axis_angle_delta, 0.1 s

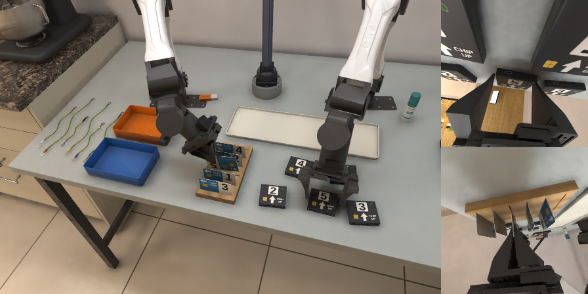R 374 -128 59, 12 66 -74, -98 18 0, 0. L 441 153 14, 58 -14 -81, 23 97 0, 75. Camera 913 29 692, -67 -16 -72, -13 99 -10

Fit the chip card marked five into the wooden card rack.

right position: 0.2 0.2 -0.1; rotation: 0.62 -0.33 -0.71 0.2
left position: 0.0 0.0 0.0
